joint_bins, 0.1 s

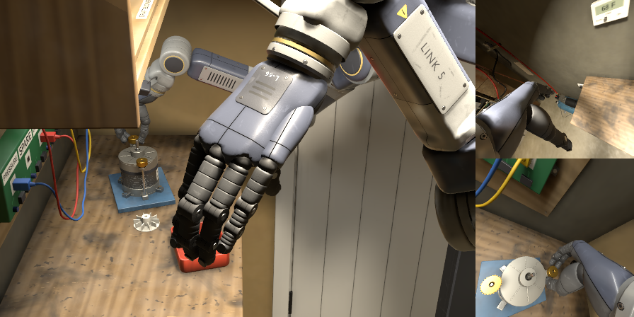R joints 84 52 -53 83 30 -78 22, 432 -611 978, 0 1 -100, 68 -73 0, 25, tips 15 27 124, 24 66 126, 6 67 125, -10 40 66, -21 39 59. L joints 23 104 -29 51 33 -109 27, 627 278 1352, 4 -8 -100, -93 -36 -1, 96, tips 15 12 123, 21 -106 124, 4 -106 125, -13 -107 122, -28 -104 102. Torso joints 633. Base. Camera 851 721 1678, -40 -78 -48, -89 46 0

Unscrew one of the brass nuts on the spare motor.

120 128 130 126 113 117 153 47 128 129 128 128 126 128 129 126 128 128 128 128 128 128 128 128 128 128 128 128 128 128 255 128 128 128 128 128 128 128 128 128 128 128 128 128 128 128 128 128 128 128
